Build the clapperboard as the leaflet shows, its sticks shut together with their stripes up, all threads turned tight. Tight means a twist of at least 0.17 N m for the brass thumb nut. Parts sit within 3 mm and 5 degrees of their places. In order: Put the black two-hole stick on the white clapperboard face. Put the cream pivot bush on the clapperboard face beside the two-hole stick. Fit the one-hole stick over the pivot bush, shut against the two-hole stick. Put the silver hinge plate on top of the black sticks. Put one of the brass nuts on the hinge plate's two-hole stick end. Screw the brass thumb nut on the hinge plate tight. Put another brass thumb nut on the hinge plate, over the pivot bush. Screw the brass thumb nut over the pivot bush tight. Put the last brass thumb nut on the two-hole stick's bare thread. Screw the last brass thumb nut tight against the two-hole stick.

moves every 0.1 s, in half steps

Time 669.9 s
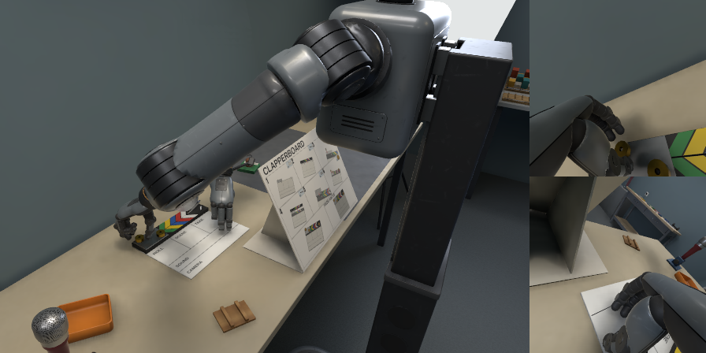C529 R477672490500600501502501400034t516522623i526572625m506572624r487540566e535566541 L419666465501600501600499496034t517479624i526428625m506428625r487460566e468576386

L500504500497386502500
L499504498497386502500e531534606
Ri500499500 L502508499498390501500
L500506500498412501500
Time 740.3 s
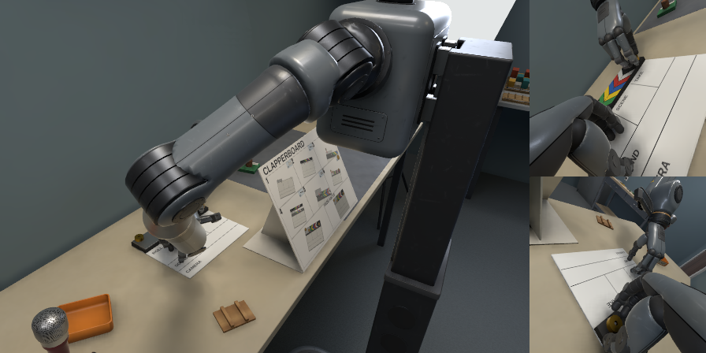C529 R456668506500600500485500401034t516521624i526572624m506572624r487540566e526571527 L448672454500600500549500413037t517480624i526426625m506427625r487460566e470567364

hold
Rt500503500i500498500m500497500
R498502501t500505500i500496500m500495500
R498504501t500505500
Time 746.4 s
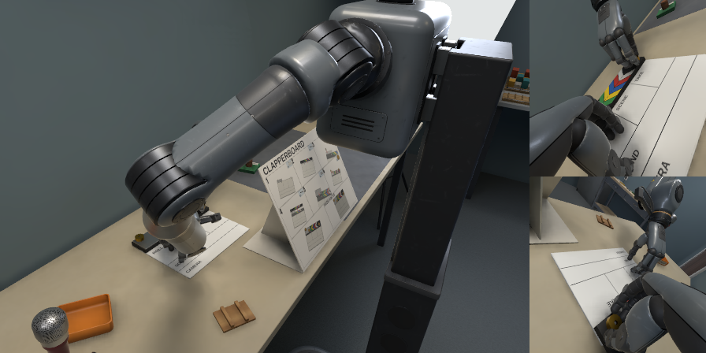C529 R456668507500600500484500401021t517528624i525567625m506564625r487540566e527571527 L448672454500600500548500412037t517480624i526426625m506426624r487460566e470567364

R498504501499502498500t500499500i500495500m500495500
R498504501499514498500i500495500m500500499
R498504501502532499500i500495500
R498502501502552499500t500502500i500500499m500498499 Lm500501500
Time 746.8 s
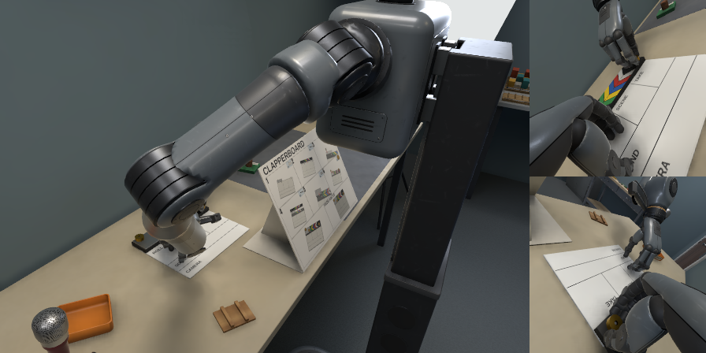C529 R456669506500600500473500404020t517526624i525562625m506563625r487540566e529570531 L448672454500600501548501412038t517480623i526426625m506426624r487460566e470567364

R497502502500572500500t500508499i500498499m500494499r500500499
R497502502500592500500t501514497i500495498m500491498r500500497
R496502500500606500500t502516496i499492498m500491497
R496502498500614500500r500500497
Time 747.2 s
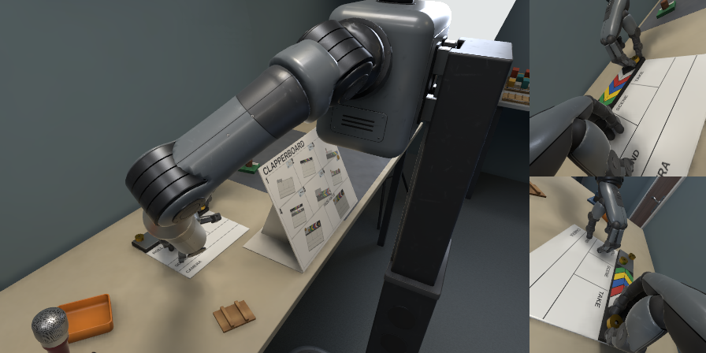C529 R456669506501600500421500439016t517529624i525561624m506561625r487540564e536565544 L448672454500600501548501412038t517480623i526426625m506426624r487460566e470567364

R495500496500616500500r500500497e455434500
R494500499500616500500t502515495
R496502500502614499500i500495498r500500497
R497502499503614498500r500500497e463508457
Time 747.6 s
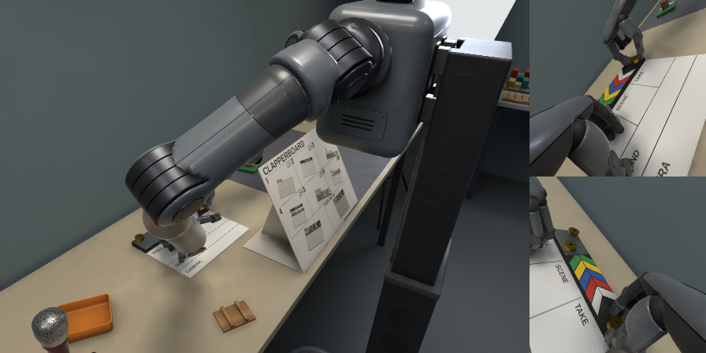C529 R455669506499600498402500520016t516528623i525560624m506560625r487540561e528556541 L448672454500600501548501412037t517480623i526426624m506427624r487460566e470567364

R497500499503614498500 Lt501501501i500498501
R497500499502614496500e478542443 Lm500499500
R497500499502614496500r500501498
R497500499502614499500e480548423
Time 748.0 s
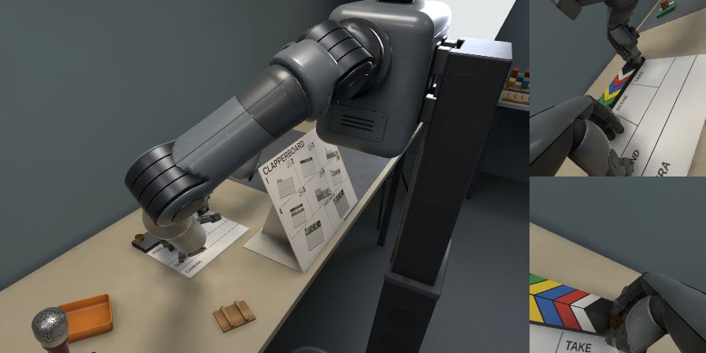C529 R455669507500600499450500587015t516528623i525561624m506560625r487540558e523564530 L448672454500600501548500412037t517480624i526427625m506426624r487460566e470567364

R497500499502610499500
R496500498501590497500r500502499
R498500497501564497500 Lm500501500
R498500497500534500500
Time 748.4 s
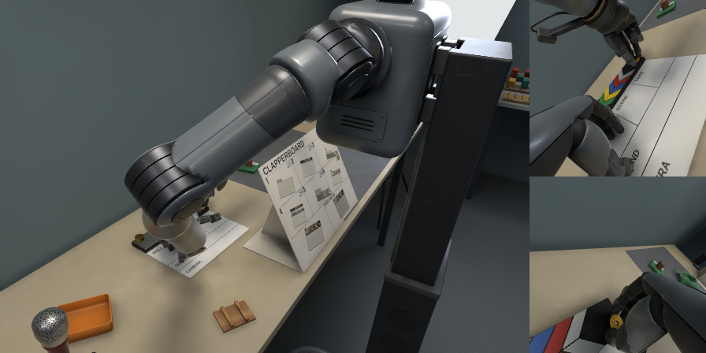C529 R456668507500600500514500599015t517529623i525561624m506560625r486542556e521572514 L448672454500600501548500412037t517480624i526426625m506426624r487460566e470567364

Li500498500
hold
R497500499
Rt502511497i500495498m500493497 Lt501502500
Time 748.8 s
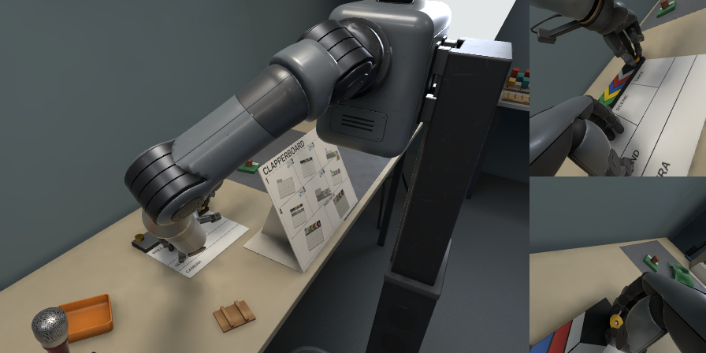C529 R456668507500600500519500598015t517529623i525561624m506561625r486543556e520572513 L448672454500600500548500412037t517480624i526426625m506427624r487460566e469567364

R497500499499498498500t501504499i500498499m500498499
R499500498499494498500t500499500i500501500m500501500
R499498498500484500500t500499500i500501500m500501500
R499496498500470500500t500498500i500502500m500502500e500484533
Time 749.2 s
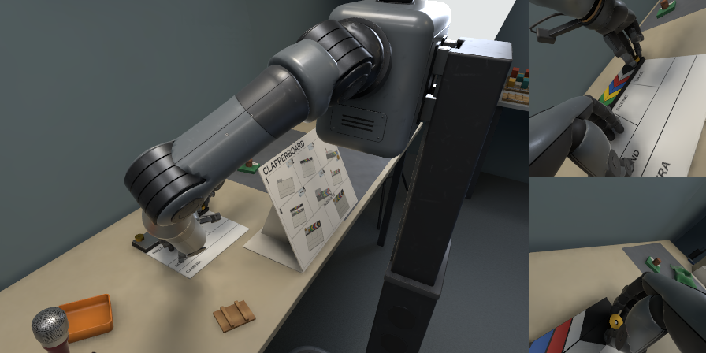C529 R456668506500600500513500599019t517528623i525564624m506563625r486543556e521572515 L448672454500600500548500412037t517480624i526426625m506427624r487460566e470567364

R498496501500450500500t500497500i500502500m500502500
R496498500498430501500t500494500i500505500m500507499r500499502
R496500500498410501500i501507500m500510499r500499505e512460568
R497500502500394500500m500508499r500497506
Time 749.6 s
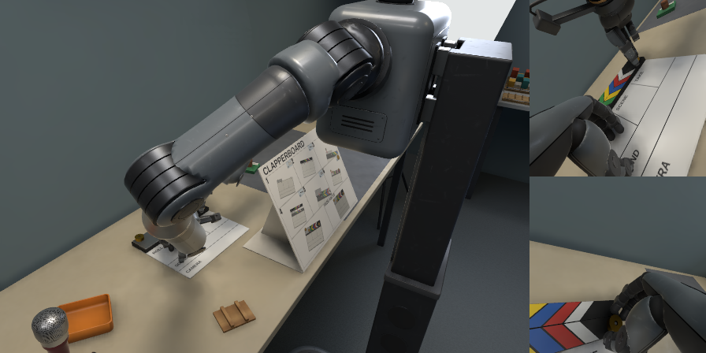C529 R455667506500600500463500593029t517523623i525568624m506569625r487542558e522565527 L448672454500600500548500412037t517480624i526426625m506427624r487460566e470567364

R498502501500388500500m500503500r500498506e514446564
R499502498498386501500r500499505
R499502498498386501500r500500504e519458549
R498502501497386499500
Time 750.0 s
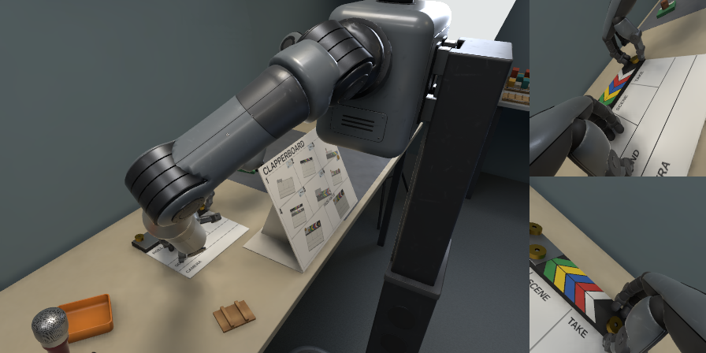C529 R455667506499600501406499535034t517521623i526572624m506572625r487540565e525555539 L448672454500600500548500412037t517480624i526426625m506427624r487460566e470567364

R497500499497386499500
R500502500497386499500
R502504506498384501500 Li500499501
R502504511500386500500
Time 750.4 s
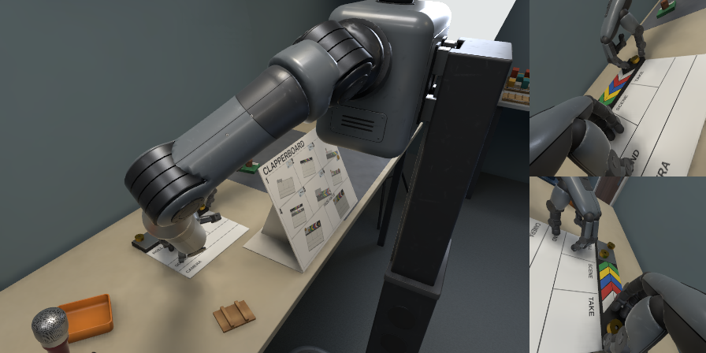C529 R455667505500600500413500452034t517521623i526572624m506572625r487540566e535561545 L448672454500600500548500412037t517480624i526426625m506427624r487460566e470567364

R500504512500388500500
R498502504497392499500
R497504502497412499500
R496502500497438499500 Lt501501500i500498500
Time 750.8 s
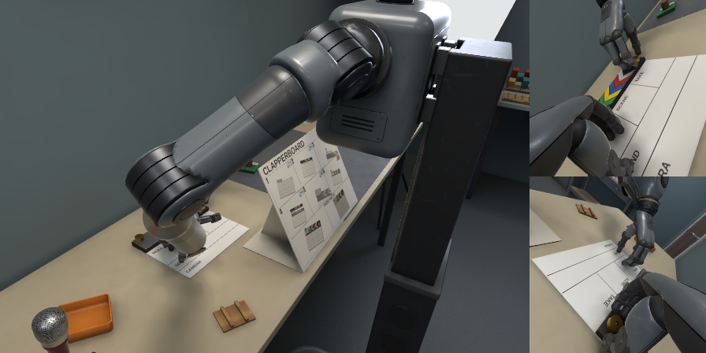C529 R456668506500600500471500404034t517521623i526572624m506572625r487540566e530570533 L448672455500600501548501412037t517481624i526427625m506427624r487460566e470568364

R496500500497468499500
R497500502500490500500 Li500498500
hold
Lt501501500
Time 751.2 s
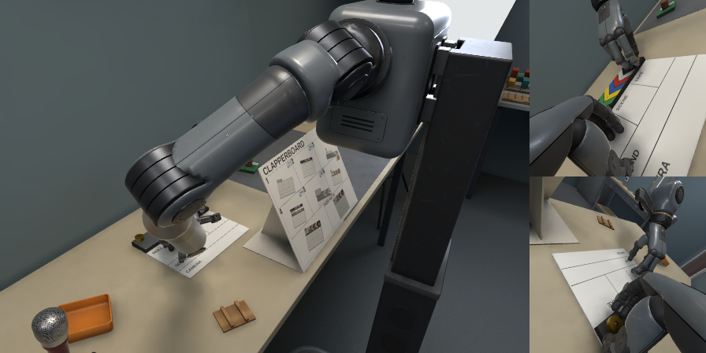C529 R456668507500600500485500401034t517521623i526572624m506572625r487540566e527572527 L448672454500600501548501412037t517480623i526426625m506427624r487460566e470567364

Rt500502500i500499500m500497500
R497502499t500504500i500496500m500495500
Rm500495500 Lm500499500
Rt500503501m500495500
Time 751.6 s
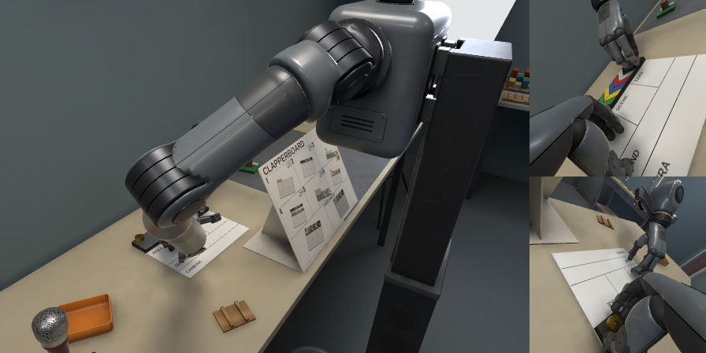C529 R456668506500600500485500401027t517524623i526569624m506568625r487540566e527572527 L448672454500600501548501412037t517480623i526426624m506427624r487460566e470568364

Rt500503501i500497501m500495500 Lt501500501
Rt500503500i500497500m500495500
Rt500505500i500496500m500495500
Rt500506500i499494500m500500499
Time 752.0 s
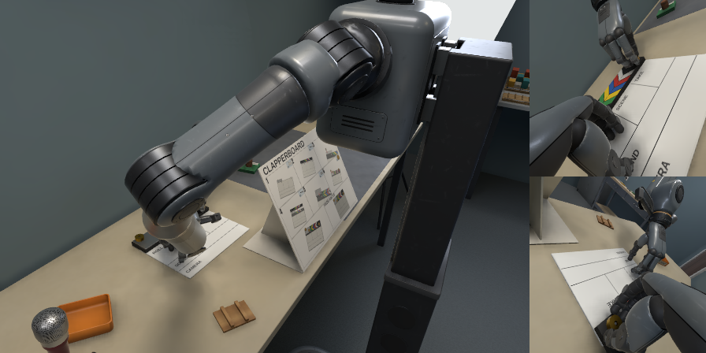C529 R456668506500600500485500401020t517527624i525565624m506563625r487540566e527572527 L448672454500600500548500412037t517480624i526426625m506426624r487460566e470567364

Rt499500500
Ri500495500m500501499
Rt500505498i500498499m500496499
Rt501512497i500497498m500494498r500500498
Rm500494499r500500497
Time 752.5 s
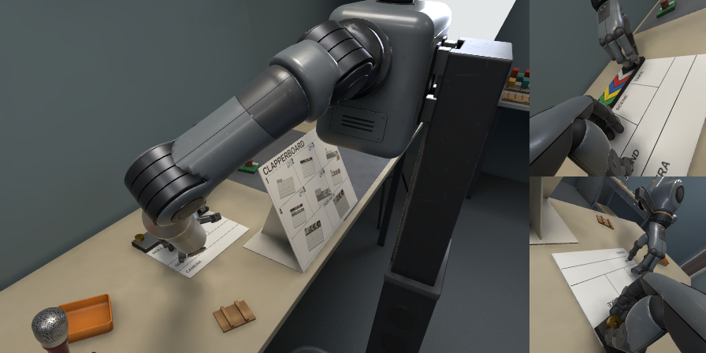C529 R456668506500600500485500401017t517529623i525562625m506563624r487540566e527572527 L448672454500600500548500412037t517480624i526426625m506426624r487460566e469567364

Rt501512497i500495498
R497502499t501512497m500494498r500500497 Li500500501
Rr500500497
R497504499499502498500 Lt500501500
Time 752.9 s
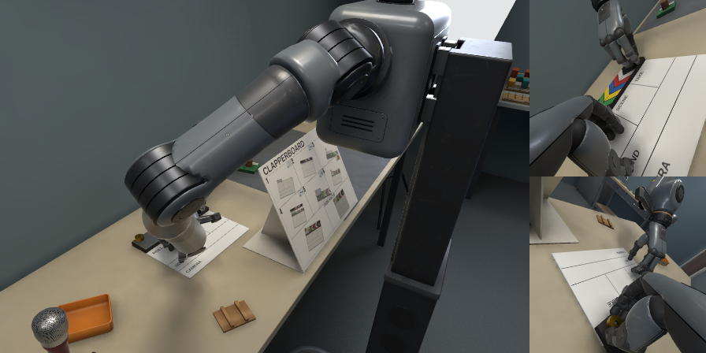C529 R456668507500600500484500401016t517530623i525562624m506563624r487540562e527572527 L448672454500600501548501412037t517480624i526427625m506426624r487460566e470567364

R498504501499514498500r500500497
R497504499500532500500t501513497m500494498 Li500499500
R497504499500554500500t502514496i499494499m500493498r500501497
R497502499500572500500t502516495i499493498
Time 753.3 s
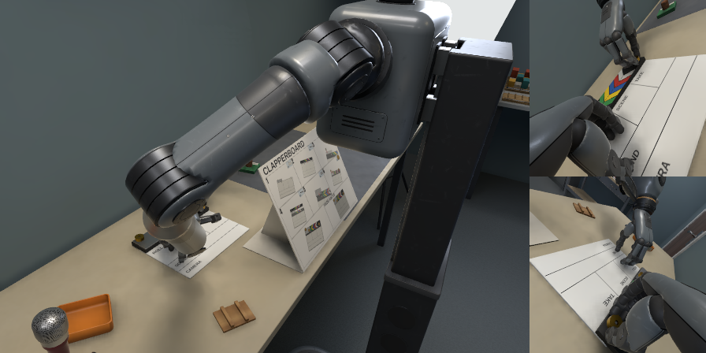C529 R456668506500600500456500410016t517530623i525562624m506563624r487541558e531570535 L448672454500600501548501413037t517480624i526426625m506426624r487460566e470568364

R496504500502592499500t502517495m500492497
R494504499502606499500r500501499
R495504496500614500500
R492504495498616501500e444426493
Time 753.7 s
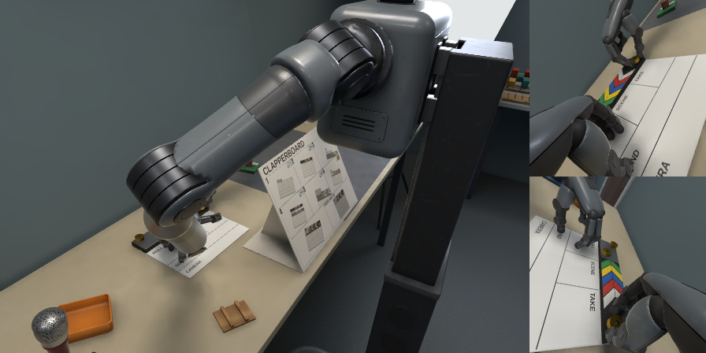C529 R456668506500600500406500467015t516530624i525561624m506562624r487542557e535561545 L448672454500600501549501413037t517480624i526426625m506426624r487460566e470568364

R492502498498616501500t503517495r500501499e440448472
R494504502502616499500e456486464
R497504502502614496500
R498504501502614496500 Li500499500
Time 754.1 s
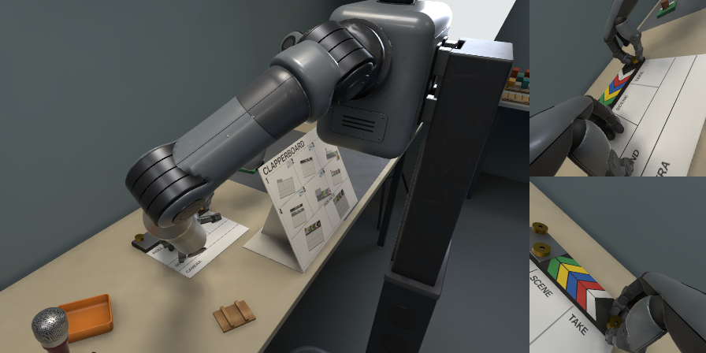C529 R455668506500600499413500550015t516529624i525561624m506561624r486543556e526556539 L448672454500600501549501413037t517480623i526426625m506426624r487460566e470568364

R498504501503616498500e480546442
R498504501503616498500
R498504501501616497500e483552424 Lt501501500
R498504501501610497500
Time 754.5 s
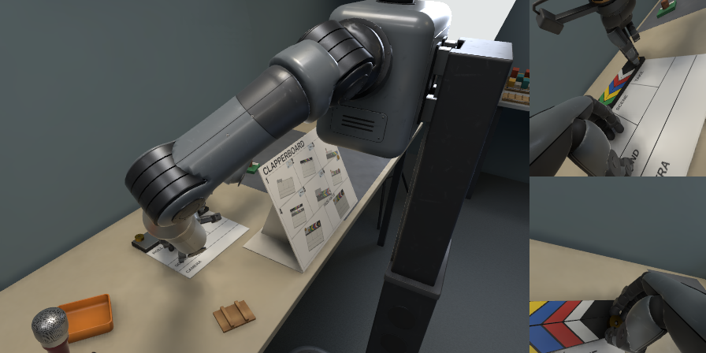C529 R455668507499600499480501598015t517530624i525561624m506562624r486543556e522566526 L448672454500600500549500413037t517480623i526426624m506426624r487460566e470567364

R500504500502588499500
R500504500502562499500
R500504500501534497500
Li500500501
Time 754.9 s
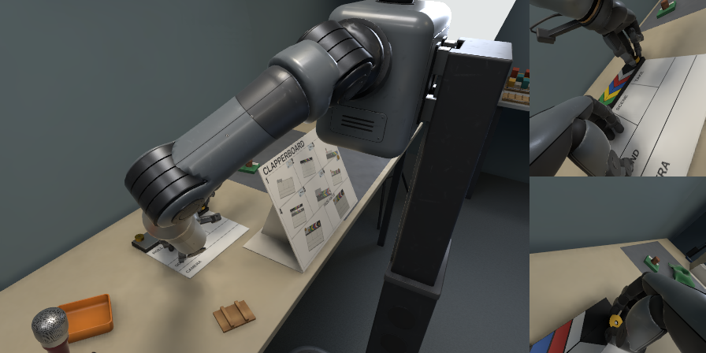C529 R456668507500600500519500598015t517530624i525562624m506562624r486543556e520572514 L448672454500600501548501412037t517480623i526426624m506426624r487460566e470567364

R500504500500502500500
hold
hold
R500502500499498498500t502513497i500495499m500495499 Lt500500501
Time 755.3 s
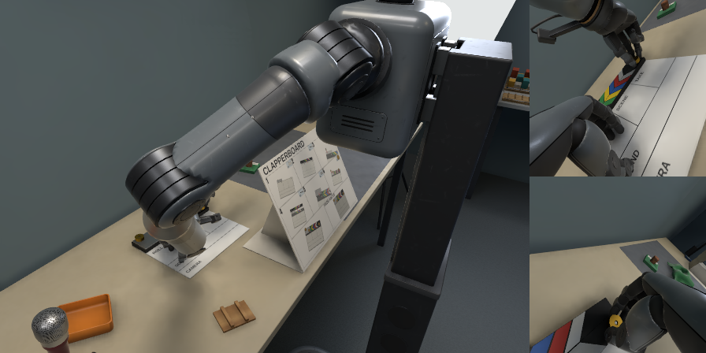C529 R456668507500600500519500598015t517530624i525562624m506562624r486543556e520572513 L448672454500600501548501412038t517480623i526427625m506426624r487460566e470568364

R500500500499494498500t500504499i500498499m500498499
R500500500500482500500t500499500i500501500m500501500e498488520
R500500500500470500500t499499500
R497498499500450500500t499498500i500501500m500502500
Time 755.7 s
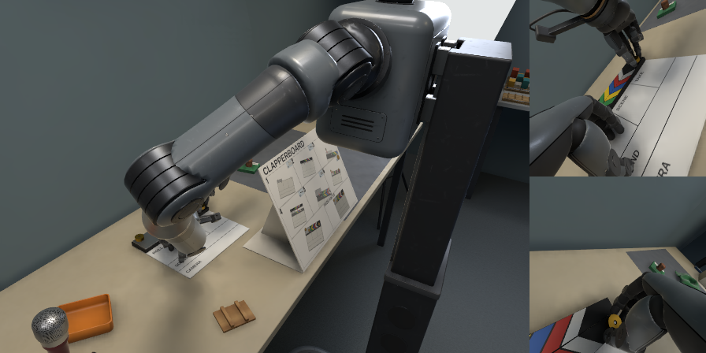C529 R456668506500600500503500600019t518528624i525564624m506563625r486543556e520570517 L448672454500600501548500413037t517480624i526427625m506426624r487460566e470567364

R496496500498428501500t499498500i500502500m500503500 Li500499500
R497498499498408501500t499495500i501506500m500506500r500499502e510456572
R497500499498392501500t500493499i501508500m500508500r500499505
R497502499499386498500t500495500i501506500m500506500r500497506e515448566
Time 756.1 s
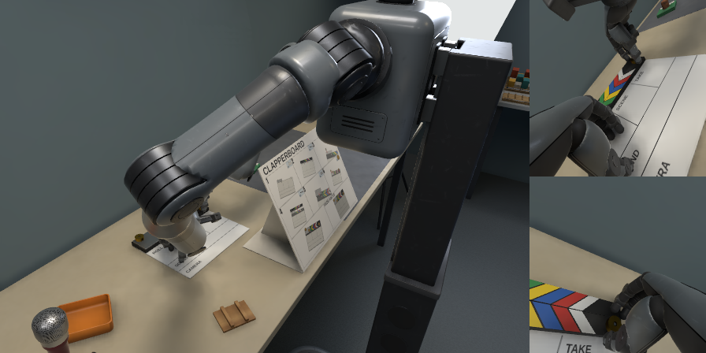C529 R455667506500600500437500578031t517522624i526570624m506570625r487542559e523562531 L448672454500600500549500413037t517480624i526426625m506426624r487460566e469567364

R497502499497384499500r500498506e517450558
R499502498498386501500r500499505 Lt501501500
R499502498498384501500t500501500r500500504e528476544
R499500498497384499500
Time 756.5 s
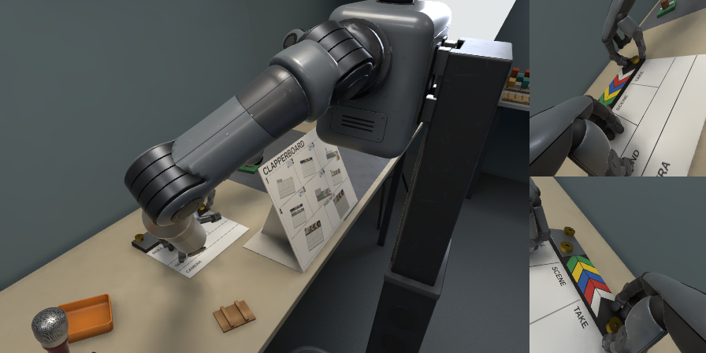C529 R455667506499600500400499504034t517521624i526572624m506572625r487540566e527554541 L448672454500600500548500413037t517480624i526426625m506426624r487460566e469567364

R499500498497384499500
R502504503497384499500
R505504511500384500500 Li500500499
R502504511498386501500
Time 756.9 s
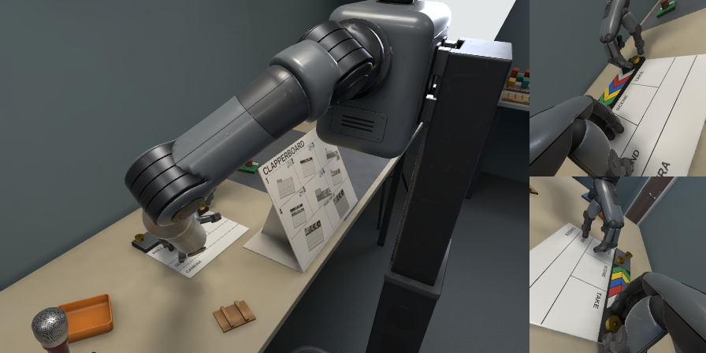C529 R456668506500600501432501427034t517522624i526572624m506572625r487540566e536564544 L448672454500600500549500413037t517480624i526426624m506426624r487460566e470567364

R499502503497390499500 Lt500501500
R498502501497410499500
R496500500497438499500 Li500500501
R497500499500468500500 Lm500500501
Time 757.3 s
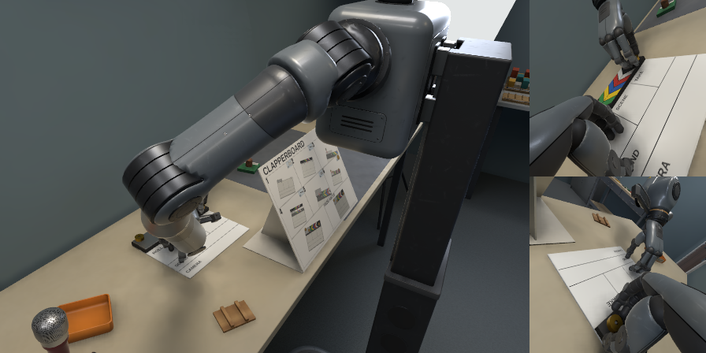C529 R456668506500600499483499401034t517522624i526572624m506572625r487540566e528571529 L448672454500600500548500413037t517480623i526427624m506426624r487460566e469567365

hold
hold
R497502499499500498500
hold
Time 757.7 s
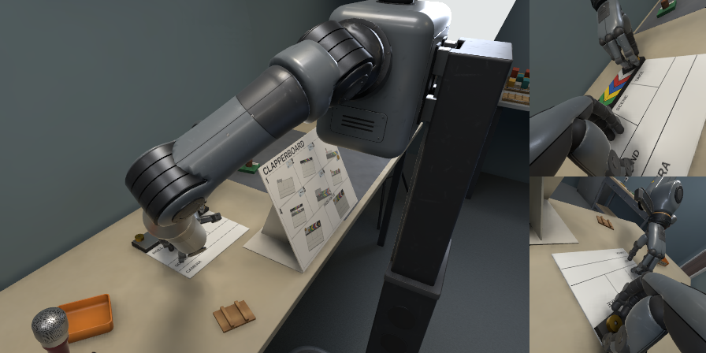C529 R456668506500600499485499401034t517522624i526572624m506572625r487540566e527572527 L448672454500600500549500413037t517480623i526427624m506427625r487460566e470567364

hold
Rt500503500i500498500m500497500
Rt500509500i499492500m500492500
R498502501t500503500i500497500m500498500 Li500499501
